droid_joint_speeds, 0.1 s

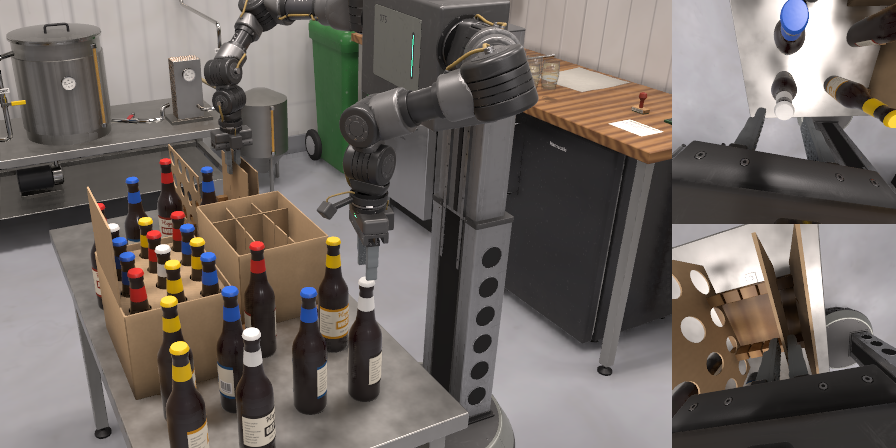R joints 84 65 -122 104 -53 -11 34, 392 -475 168, 0 0 -100, -100 -4 0, 11. L joints 107 60 -127 121 -67 -3 -45, 407 408 298, 0 0 -100, -21 -98 0, 50. Torso joints 896. Base. Camera 980 1502 988, -38 -81 -44, -91 42 0

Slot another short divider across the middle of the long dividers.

[-0.01, 0.01, 0.00, -0.01, 0.02, 0.02, -0.02, 1.00, 0.00, 0.00, 0.00, 0.01, 0.00, 0.00, 0.01, 0.55, 0.000, 0.000, 0.000, 0.00]
